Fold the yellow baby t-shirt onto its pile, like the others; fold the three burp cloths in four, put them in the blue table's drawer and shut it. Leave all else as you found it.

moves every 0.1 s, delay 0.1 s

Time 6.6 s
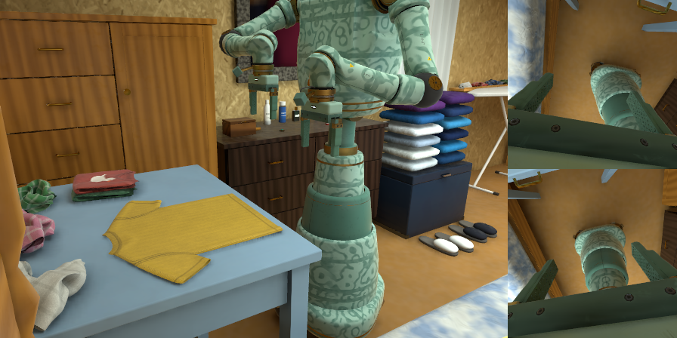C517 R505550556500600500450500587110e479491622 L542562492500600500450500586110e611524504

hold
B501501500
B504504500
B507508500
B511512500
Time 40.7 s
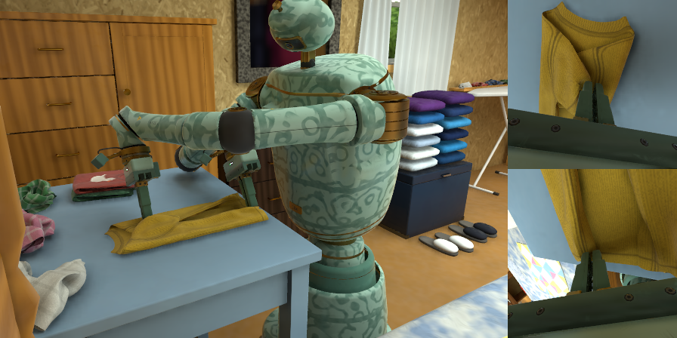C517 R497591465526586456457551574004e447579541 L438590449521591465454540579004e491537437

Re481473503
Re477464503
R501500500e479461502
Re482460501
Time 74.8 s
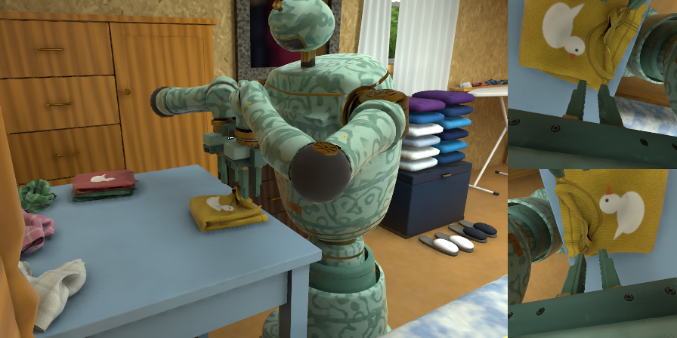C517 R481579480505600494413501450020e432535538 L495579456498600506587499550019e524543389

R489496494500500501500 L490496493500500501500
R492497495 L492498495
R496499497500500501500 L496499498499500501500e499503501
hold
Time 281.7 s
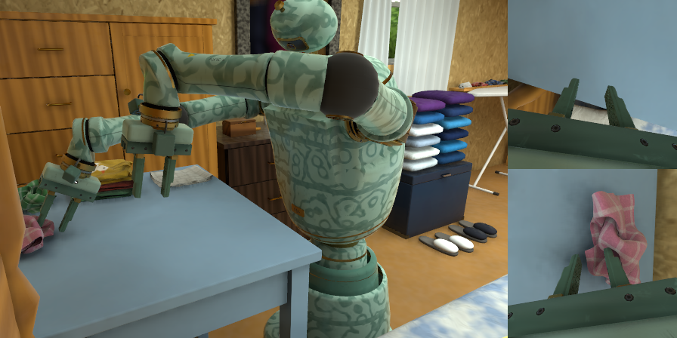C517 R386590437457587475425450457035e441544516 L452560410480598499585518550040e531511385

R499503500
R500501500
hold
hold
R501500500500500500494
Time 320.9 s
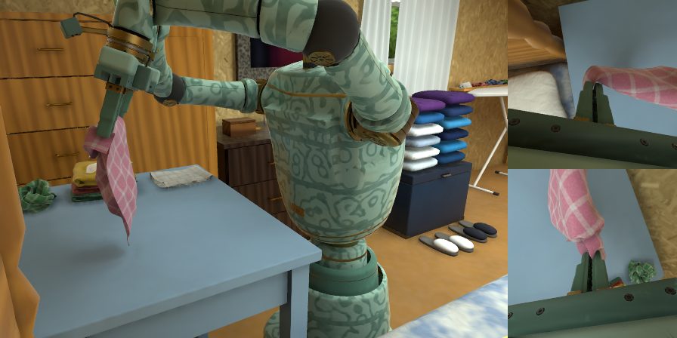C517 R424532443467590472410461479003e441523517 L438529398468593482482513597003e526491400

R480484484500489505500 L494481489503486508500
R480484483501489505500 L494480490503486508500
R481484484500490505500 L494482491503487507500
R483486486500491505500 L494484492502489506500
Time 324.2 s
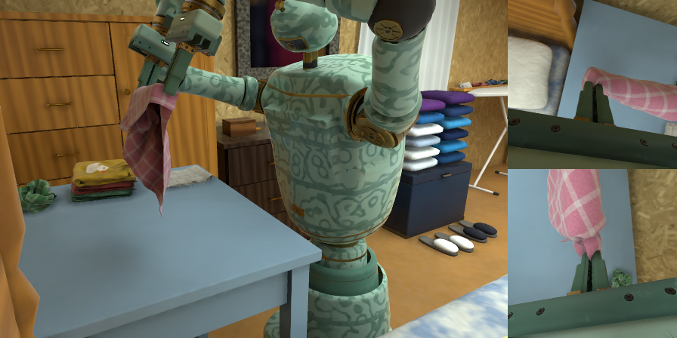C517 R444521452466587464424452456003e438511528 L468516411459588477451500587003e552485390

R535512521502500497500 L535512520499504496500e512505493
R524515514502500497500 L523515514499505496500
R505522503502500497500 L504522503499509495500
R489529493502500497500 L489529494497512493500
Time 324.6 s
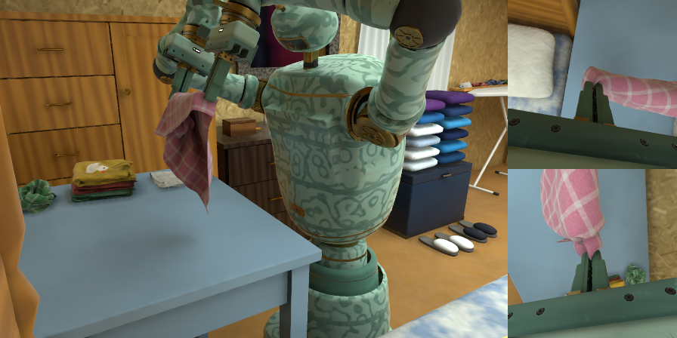C517 R456527459469589466422456455003e437511532 L480521418461589478458504591003e556489387

R479532488502500497500 L479533488497514493500
R476532487502500497500 L476532487497514494500
R476529487502500498500e498535490 L477530486497514494500
R477528486503500498500e500533489 L477528486497513495500
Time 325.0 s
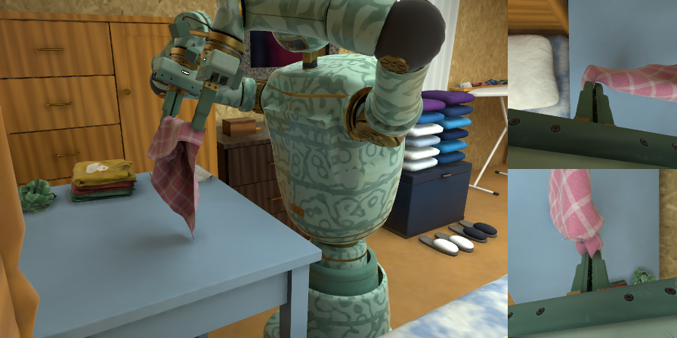C517 R447540454473591469420461454003e436525529 L471534413466592481477511597003e547498383

R476528486503501498500e502530488 L475528485497513495500
R475528486503501498500 L475528485497513495500
R475527486503501499500 L475527485497513495500
R477527486503500499500 L476527485497513495500
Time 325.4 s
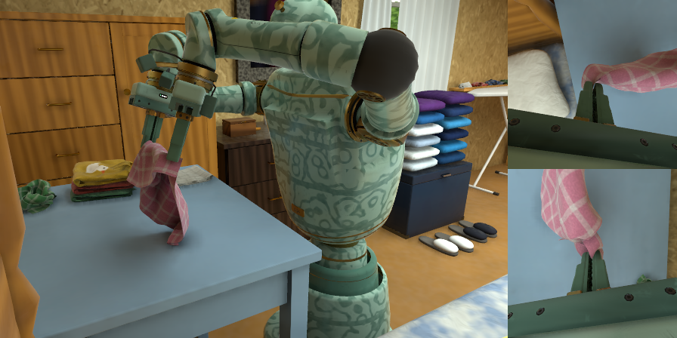C517 R437552448476594474418466453003e437536524 L461547407471594484497516599003e539507383

R478528487502500498500 L476528485498513495500
R478529487502501498500 L476529486498513495500
R479530488502501498500 L476529486499513495500
R480530488503500498500 L477529487499513495500
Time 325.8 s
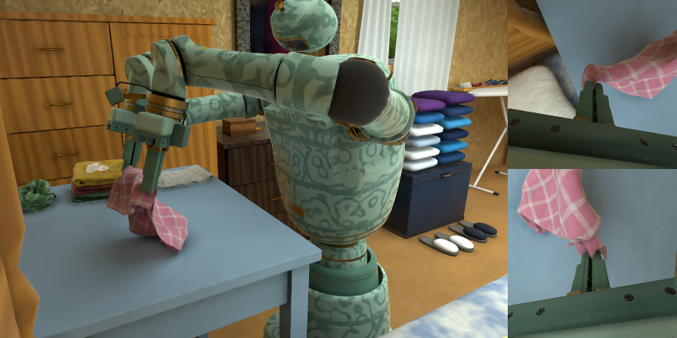C517 R429563443479595478417471452003e439543520 L452557401475596486514518597003e532514383

R481530489503500498500 L478529487500512495500
R482530489502501498500 L478529487499512495500
R483529490502501498500 L480527488499512496500
R485525491502500498500 L482524489499511496500
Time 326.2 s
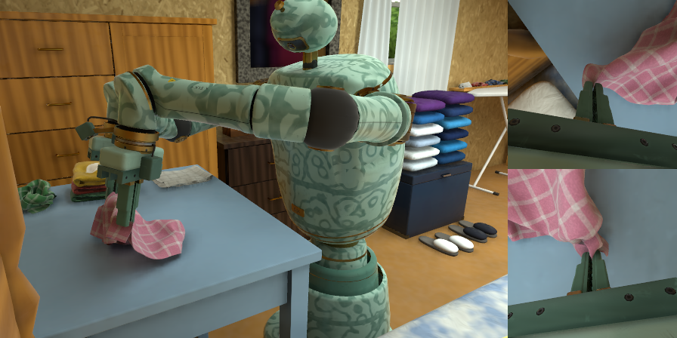C517 R420578438483597483416477451003e445550513 L442571395482598490535516592003e521525388

R489519493 L486519491500508497500
R493514496501500500500 L490513494500505498500
R496507498500500500500 L495506498499503500500
L498501500
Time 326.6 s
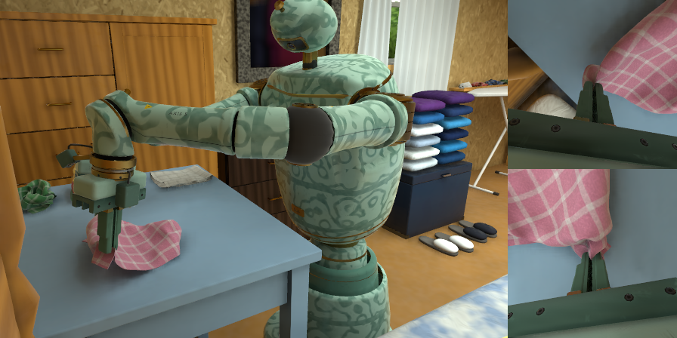C517 R415585436484598485415479451003e447550510 L437579392485599492544514588003e517529392

hold
hold
hold
hold
R503491502 L504492502501498500500
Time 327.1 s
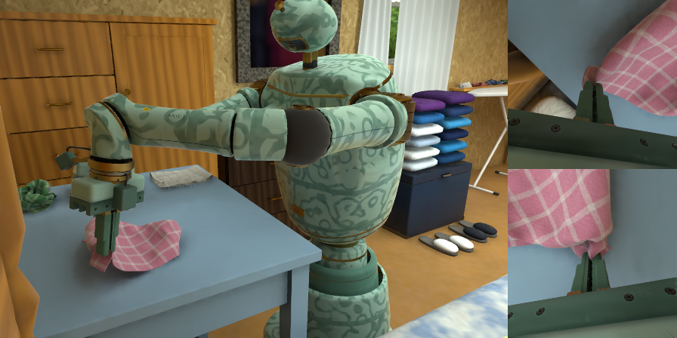C517 R415586435484598485416479451003e447551510 L436579392485598491545515588003e516530392

R506482504 L507484504501495500500
R510473506 L512476507501492501500
R514469509 L516473509501490501500
R517468510 L519474510502489501500
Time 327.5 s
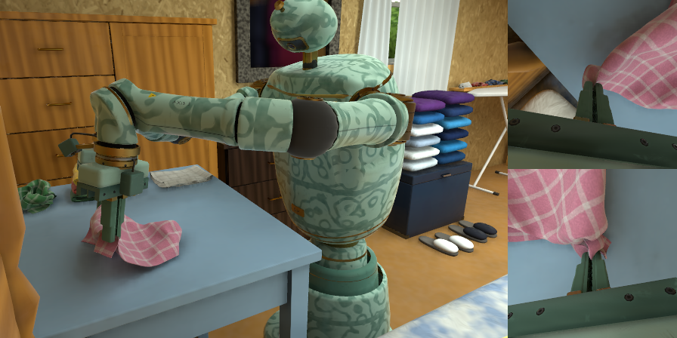C517 R419576438484597484416478451003e445548512 L440571394484598491536514592003e520524389

R519471511501500499500e495490506 L521476511502489500500
R521475512 L522480512502488500500
R524478514 L523484513502487501500
R526481516501500498500 L525487514503485501500
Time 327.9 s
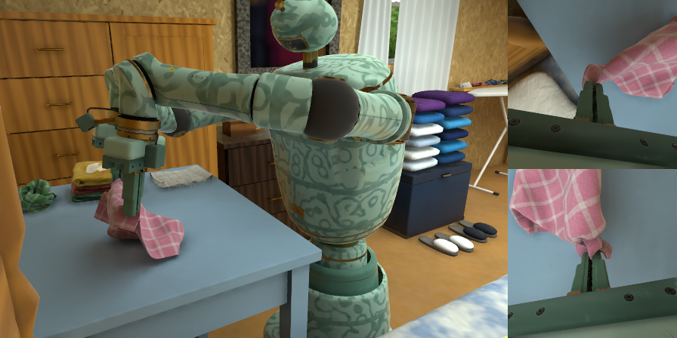C517 R427566442484598485415479451003e442543516 L449563399484598491520512597003e527518386

R529482517502500498500 L527488515503485501500
R532484519502500498500e489475517 L529489517503484501500
R533488520502500498500e490475519 L530492517503484500500
R531494520502500497500e493482516 L530496517503485500500
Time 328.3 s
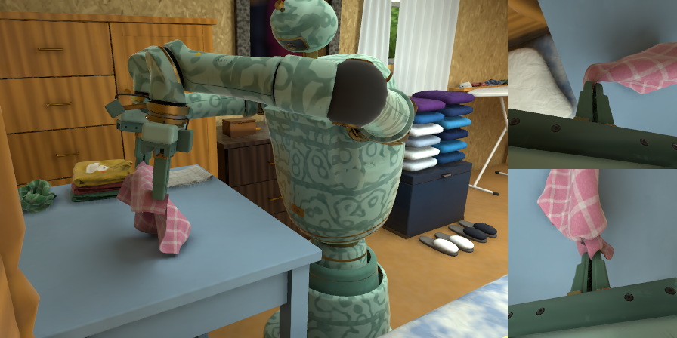C517 R439560450486598486415481451003e437535523 L460559405485598491497509600003e535512383

R531499520 L530500517503485500500
R531505520501500497500 L530505517503485500500
R532511520 L531509517503485499500
R530515519502500497500 L530513518504486499500
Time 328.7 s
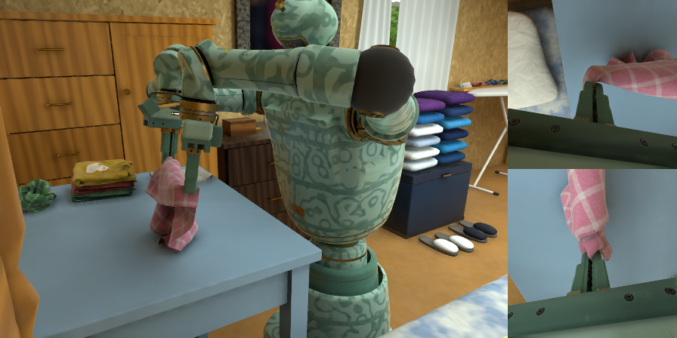C517 R452562458489598487414484451003e435532528 L473560412486599491476505597003e542509380

R529518518e498508506 L529515517503486499500
R527519516502500498500e498512505 L527517515503488499500
R524521516501500498500 L525518514503490498500
R521524514501500497500 L523519513503492498500
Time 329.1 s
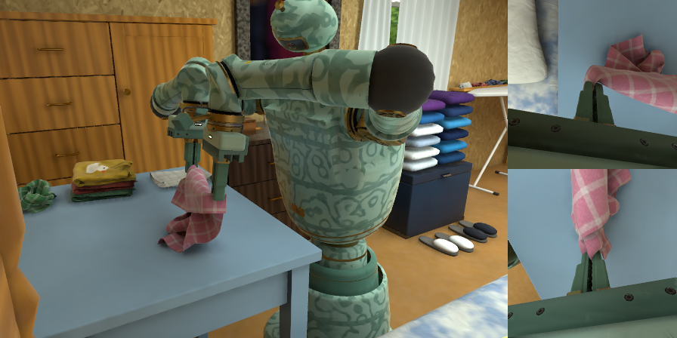C517 R463570465491599489414486451003e434536531 L484567419488599493460502592003e547509379

R520527514502500497500 L521521513502494498500
R517527512502500497500 L519522511502495498500
R514526510 L516521509502495498500
R510522507e502521503 L512517507501496498500
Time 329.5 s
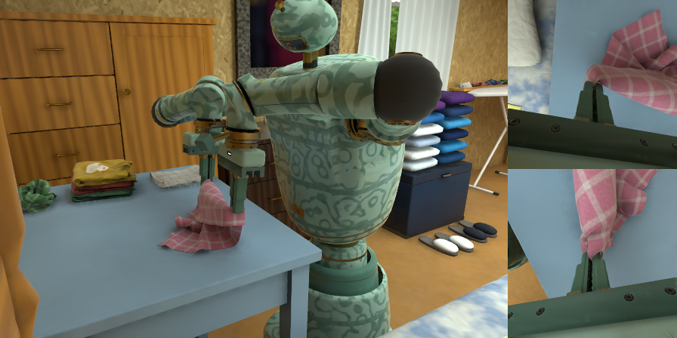C517 R470581470494599491414490451003e434544533 L491576423491600495452500588003e548512377

R507516505501500499500 L508513505501497499500
R504508503 L504507503
L502502501
hold
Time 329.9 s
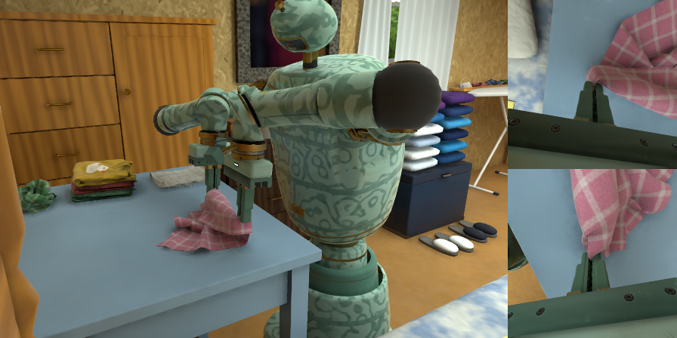C517 R472585471495600492414491450003e435548533 L493580425492600496450500586003e548514377

hold
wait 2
R499493503499501500526
R498485505499503500531
R496473502500507499500
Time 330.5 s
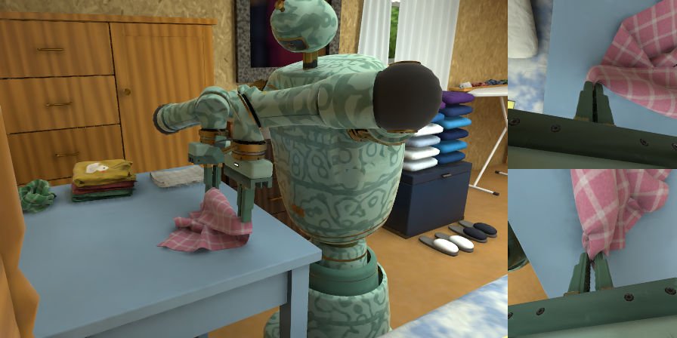C517 R471583472495599491413491452035e434545534 L493580425492600496450500587003e548514377

R495465497501511499503
R493467492501513499500e499468495
R491476489501514499500e502478492
R489488483501515498500
